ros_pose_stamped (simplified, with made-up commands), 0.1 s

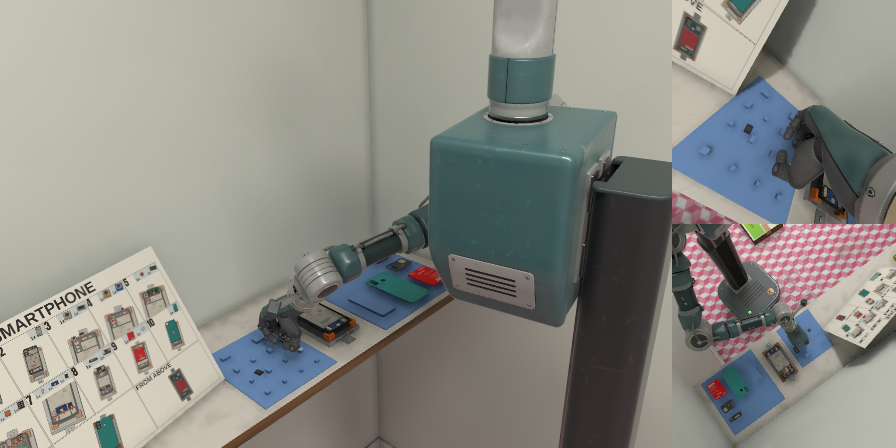R 525 -57 886, -1 -1 -100, 100 -9 0, 8, tips 18 30 106, 18 64 108, 6 43 74, -10 40 65, -22 39 59. Base. Camera -190 711 1630, 54 -74 -41, -82 -57 -5
pose: {position: {x: 0.5252, y: -0.0568, z: 0.8859}, orientation: {x: 0.738, y: 0.675, z: -0.004, w: 0.000}}
gripper: {position: 0.0082}
thumb: {thumb_x: 0.0177, thumb_y: 0.0304, thumb_z: 0.1062}
index: {index_x: 0.0182, index_y: 0.0638, index_z: 0.1078}
middle: {middle_x: 0.0062, middle_y: 0.0433, middle_z: 0.0743}
ring: {ring_x: -0.0100, ring_y: 0.0400, ring_z: 0.0655}
little: {little_x: -0.0215, little_y: 0.0390, little_z: 0.0593}
base: {forward: 0.0000, left: 0.0000, turn_left: 0.000}

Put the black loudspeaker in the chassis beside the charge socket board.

pose: {position: {x: 0.5372, y: -0.0127, z: 0.8775}, orientation: {x: 0.724, y: 0.690, z: -0.002, w: -0.001}}
gripper: {position: 0.0086}
thumb: {thumb_x: 0.0177, thumb_y: 0.0297, thumb_z: 0.1066}
index: {index_x: 0.0182, index_y: 0.0645, index_z: 0.1080}
middle: {middle_x: 0.0062, middle_y: 0.0434, middle_z: 0.0746}
ring: {ring_x: -0.0100, ring_y: 0.0401, ring_z: 0.0656}
little: {little_x: -0.0215, little_y: 0.0393, little_z: 0.0589}
